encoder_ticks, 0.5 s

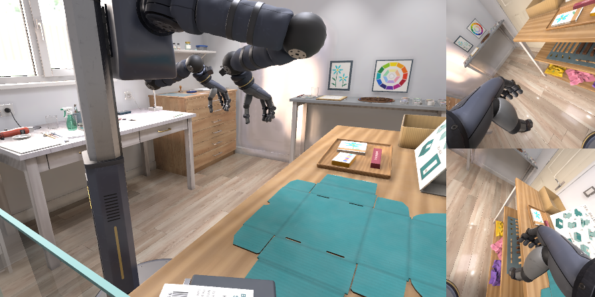R joints 70 49 -102 137 24 -84 96, 401 -140 1003, 0 0 -100, 100 0 0, 62, tips 14 9 124, 21 85 126, 4 85 125, -12 86 122, -28 88 109. L joints 30 44 -59 137 15 -94 69, 402 142 1003, 0 0 -100, -100 -1 0, 63, tips 15 -8 124, 21 -86 126, 4 -86 125, -12 -86 122, -28 -88 109. Torso joints 835. Base. Camera -188 -936 1195, 47 83 -29, 87 -49 -2
2843,2604,889,3604,2319,1087,3141,62,14,9,124,21,85,126,4,85,125,-12,86,122,-28,88,109,2389,2551,1379,3604,2216,976,2832,63,15,-8,124,21,-86,126,4,-86,125,-12,-86,122,-28,-88,109,835,0,0,2048

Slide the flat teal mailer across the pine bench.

2843,2604,889,3605,2318,1087,3141,62,15,8,124,21,86,125,4,85,125,-12,86,122,-28,88,109,2390,2551,1378,3604,2217,979,2828,63,15,-8,125,21,-86,126,4,-85,125,-12,-86,122,-27,-88,110,835,0,0,1856
